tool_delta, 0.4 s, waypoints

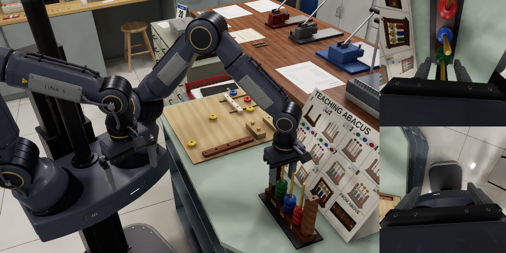R -191 573 643, 0 100 0, -77 0 -63, 110. L 219 754 782, 0 100 0, -95 0 -32, 52. Base. Camera 1613, -5 57 82, 100 9 0

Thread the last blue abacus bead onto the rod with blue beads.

R500500500500500500500 L488487387500502481500 B500500500
